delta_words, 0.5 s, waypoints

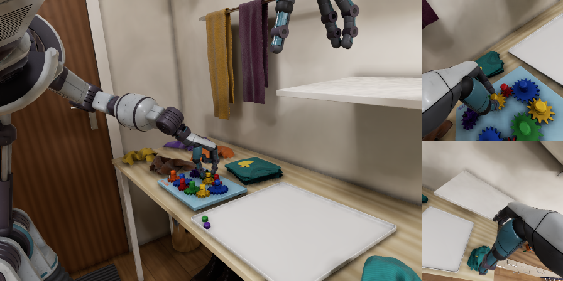R 183 -7 608, 0 100 0, 92 0 38, 119, tips 21 -14 152, 30 130 154, 6 130 155. L -50 448 1174, 4 100 -7, -90 1 -43, 8, tips 21 -38 153, 24 -78 155, 9 -55 83. Camera 518, -2 26 96, 100 8 0

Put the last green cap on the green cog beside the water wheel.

R right 0t500500500i500500500 L left 3 up 22 near 57 cw 8 open 7t500505500i499495500m500500509
